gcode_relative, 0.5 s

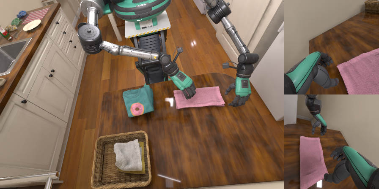R 433 145 917, -2 3 -100, 72 70 0, 60, tips 15 9 124, 21 84 126, 4 84 125, -13 85 122, -28 87 109. L 477 376 824, -6 -24 -97, -100 4 5, 54, tips 15 -12 124, 21 -81 125, 4 -81 126, -13 -82 122, -27 -84 109. Base. Camera 853 16 1556, -56 -13 -82, 7 98 -20

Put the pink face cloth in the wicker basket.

T1 G91 G1 X-3.6 Y16.9 Z9.2 A-0.1 B-0.2 C8.2 S59.8
T2 G91 G1 X-6.0 Y13.5 Z15.2 A0.1 B-2.5 C0.0 S55.4
T2 M100 (thumb) -0.1 1.3 0.0
T2 M100 (index) 0.1 -1.1 0.0
T2 M100 (middle) 0.0 -1.4 0.0
T2 M100 (little) -0.1 -1.1 -0.2
